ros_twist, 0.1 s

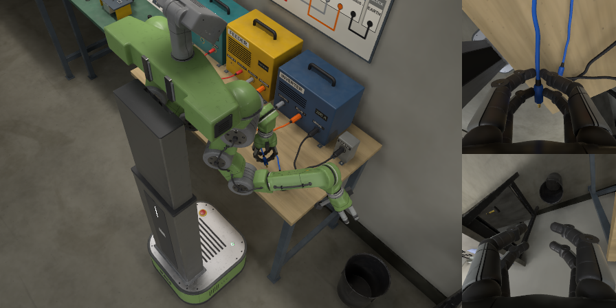R 333 -549 970, 29 -40 -87, 47 85 -23, 36, tips 18 -26 147, 18 26 146, -18 26 146, -18 -26 146. L 294 -142 951, 2 -5 -100, 83 -56 5, 3, tips 18 7 147, 18 -12 147, -18 -13 146, -18 13 146. Base. Camera -492 -783 2337, 40 43 -81, 75 -66 1

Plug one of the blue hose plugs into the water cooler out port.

right_twist: {linear: {x: 0.000, y: 0.000, z: 0.000}, angular: {x: 0.00, y: 0.00, z: 0.00}}
right_gripper: {position: 0.036}
right_thumb: {thumb_x: 0.000, thumb_y: 0.000, thumb_z: 0.000}
right_index: {index_x: 0.000, index_y: 0.000, index_z: 0.000}
right_middle: {middle_x: 0.000, middle_y: 0.000, middle_z: 0.000}
right_ring: {ring_x: 0.000, ring_y: 0.000, ring_z: 0.000}
left_twist: {linear: {x: 0.006, y: -0.009, z: 0.128}, angular: {x: -0.46, y: -0.16, z: 0.85}}
left_gripper: {position: 0.000}
left_thumb: {thumb_x: 0.000, thumb_y: 0.000, thumb_z: 0.000}
left_index: {index_x: 0.000, index_y: 0.000, index_z: 0.000}
left_middle: {middle_x: 0.000, middle_y: 0.000, middle_z: 0.000}
left_ring: {ring_x: 0.000, ring_y: 0.000, ring_z: 0.000}
cmd_vel: {linear: {x: 0.000, y: 0.000}, angular: {z: 0.00}}
